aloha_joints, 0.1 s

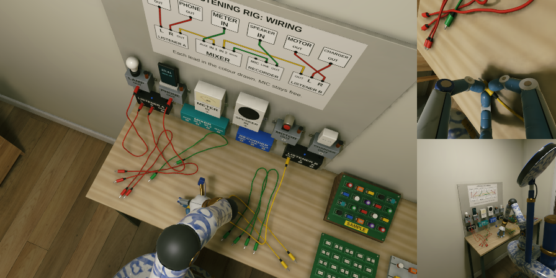R joints 2 26 -12 127 52 51 33, 407 61 8, -1 56 -83, 2 -83 -56, 9, tips 0 -11 131, 12 6 132, -12 6 132. Torso joints 460. Base. Camera 199 -93 1282, 35 13 -93, 38 -92 1
[0.038, 0.456, -0.210, 2.222, 0.914, 0.890, 0.573, 0.07, 0.000, -0.011, 0.131, 0.012, 0.006, 0.132, -0.012, 0.006, 0.132, 0.460, 0.000, 0.000, 0.000]

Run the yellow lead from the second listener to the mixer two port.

[0.024, 0.392, -0.217, 2.244, 0.919, 0.870, 0.608, 0.00, 0.000, -0.010, 0.130, 0.005, 0.003, 0.128, -0.005, 0.003, 0.128, 0.460, 0.000, 0.000, 0.000]
